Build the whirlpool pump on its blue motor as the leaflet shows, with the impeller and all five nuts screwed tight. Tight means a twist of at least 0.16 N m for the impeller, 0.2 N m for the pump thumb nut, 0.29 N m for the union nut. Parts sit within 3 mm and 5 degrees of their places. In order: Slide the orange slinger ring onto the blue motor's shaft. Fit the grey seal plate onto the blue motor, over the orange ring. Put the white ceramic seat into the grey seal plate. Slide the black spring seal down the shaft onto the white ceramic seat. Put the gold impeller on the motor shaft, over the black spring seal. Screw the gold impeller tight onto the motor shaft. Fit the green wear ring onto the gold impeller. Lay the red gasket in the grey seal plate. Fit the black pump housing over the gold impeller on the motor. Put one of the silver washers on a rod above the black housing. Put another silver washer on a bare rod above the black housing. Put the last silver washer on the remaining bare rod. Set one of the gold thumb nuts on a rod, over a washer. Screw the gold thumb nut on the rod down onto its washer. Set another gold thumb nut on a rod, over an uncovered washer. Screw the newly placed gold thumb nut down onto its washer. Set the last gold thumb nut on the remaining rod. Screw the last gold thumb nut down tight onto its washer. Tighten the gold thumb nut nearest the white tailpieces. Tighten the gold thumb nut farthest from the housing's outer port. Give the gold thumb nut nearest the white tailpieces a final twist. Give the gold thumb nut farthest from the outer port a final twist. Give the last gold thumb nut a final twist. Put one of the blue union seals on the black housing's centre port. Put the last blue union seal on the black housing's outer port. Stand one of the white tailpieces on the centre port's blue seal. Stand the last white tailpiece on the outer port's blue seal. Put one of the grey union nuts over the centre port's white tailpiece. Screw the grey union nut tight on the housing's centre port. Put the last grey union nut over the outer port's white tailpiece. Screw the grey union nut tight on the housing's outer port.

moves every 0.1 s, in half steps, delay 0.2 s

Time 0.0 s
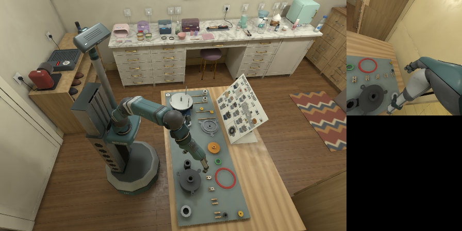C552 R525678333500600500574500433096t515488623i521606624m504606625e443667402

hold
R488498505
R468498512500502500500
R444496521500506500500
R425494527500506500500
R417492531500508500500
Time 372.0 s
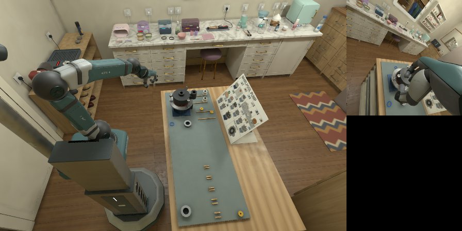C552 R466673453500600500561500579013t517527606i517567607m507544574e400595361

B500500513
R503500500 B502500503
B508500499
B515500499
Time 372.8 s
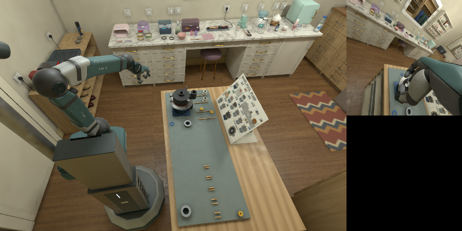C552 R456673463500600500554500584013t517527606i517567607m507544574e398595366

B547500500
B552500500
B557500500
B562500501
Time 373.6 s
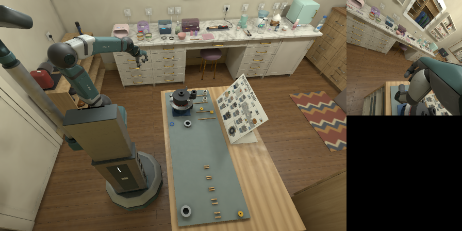C552 R449673507500600500554500584013t517527606i517567607m507544574e391595409

B572500500
B572500500
B571500501
B569500501
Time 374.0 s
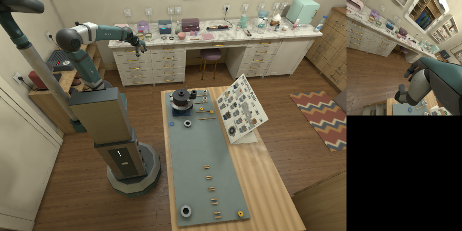C552 R444673537500600500554500584013t517527606i517567607m507544574e386595440

B567500500
B565500500
B561500500
B556500500
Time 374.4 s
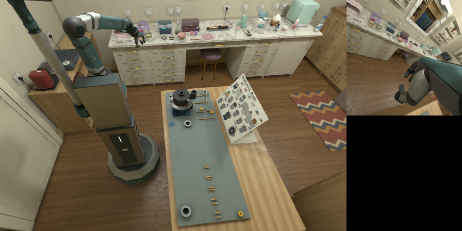C552 R438673567500600500554500584013t517527606i517567607m507544574e381595470

B551500500
B546500501
B541500501
B535500500
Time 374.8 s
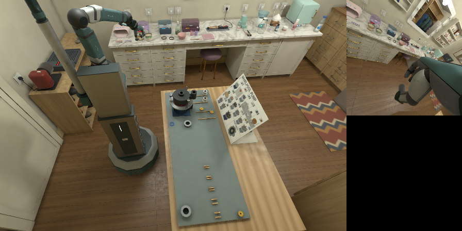C552 R434673592500600500554500584013t517527606i517567607m507544574e376595495

B529500500
B521500500
B514500500
B507500500
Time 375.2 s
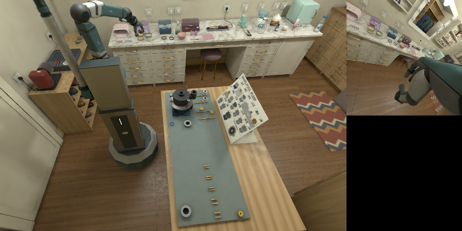C552 R432673607500600500554500584013t517527606i517567607m507544574e374595510

B503500498
B504500493
B508500487
B513500480
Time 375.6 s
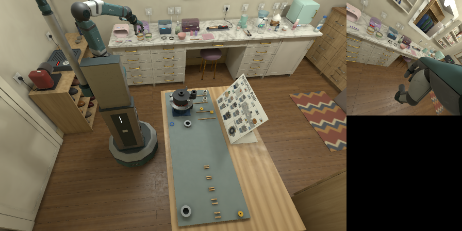C552 R431673612500600500554500584013t517527606i517567607m507544574e373595514

B517500473
B521500467
B525499461
R501500501 B529499455
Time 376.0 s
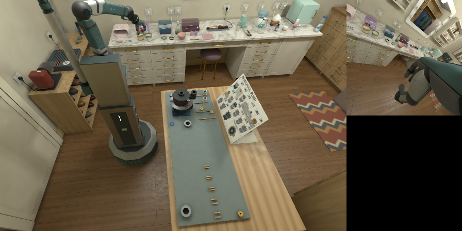C552 R436673614500600500558500581013t517527606i517567607m507544574e372595520

B533499450
B536498445
B539498439
B542498437
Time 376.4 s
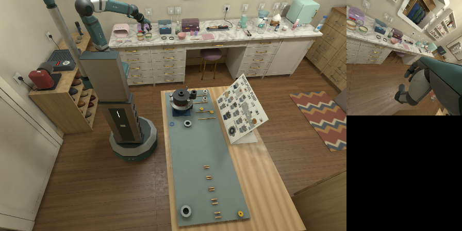C552 R447673619500600500569500573013t517527606i517567607m507544574e373595534

R501500499 B545497432
B547497427
B549497425
B551496423
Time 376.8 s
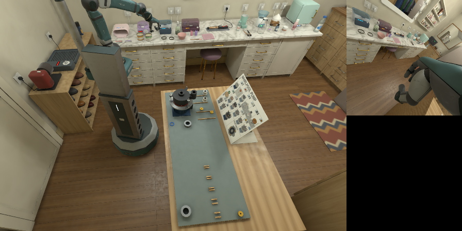C552 R466673622500600500582500558013t517527606i517567607m507544574e376595553

B553496419
R503502500 B554496419
B555496417
B555495416
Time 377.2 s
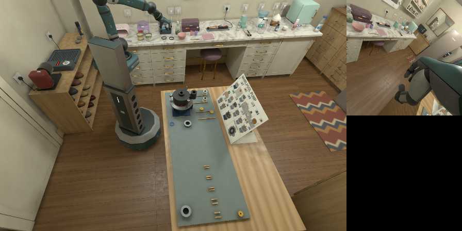C552 R488673621500600500593500537013t517527606i517567607m507544574e385595576

B555495416
B555496418
B555496419
B554496418
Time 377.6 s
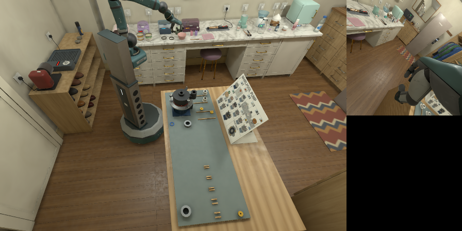C552 R512673615500600500599500512013t517527606i517567607m507544574e400595598

B552496420
B551496423
B549496426
B547496430
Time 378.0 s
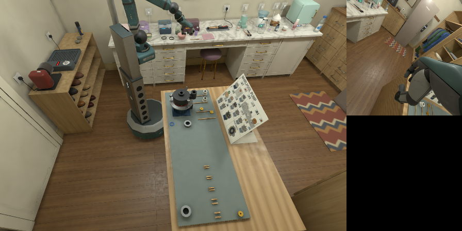C552 R531673605500600500600500490013t517527606i517567607m507544574e420595614

B544496434
B542497438
B539497443
B536497446
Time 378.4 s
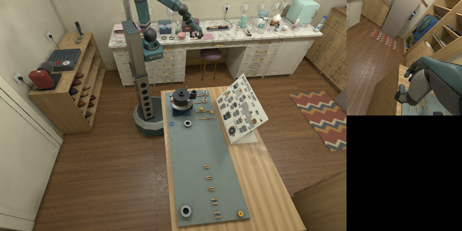C552 R549673588500600500594500465013t517527606i517567607m507544574e441595624

B532498452
B529498459
B525498463
R500498500 B521498470
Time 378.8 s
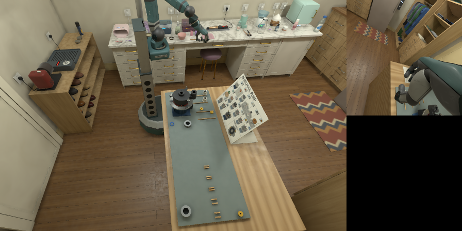C552 R557673576500600500587500451013t517527606i517567607m507544574e458595629

B516499477
B512499482
R499500501 B508499487
B505499493
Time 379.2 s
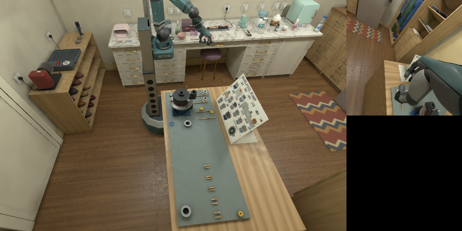C552 R563673567500600500581500442013t517527606i517567607m507544574e469595630

B506499497
B517499498
B532499500
B545499505
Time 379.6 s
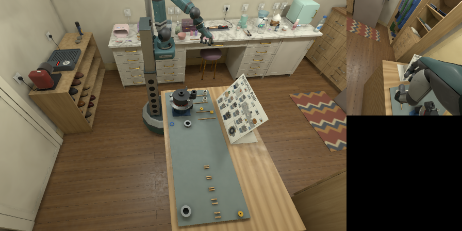C552 R564673565500600500580500440013t517527606i517567607m507544574e472595630

B552500507
B552500508
B547500507
B537500506
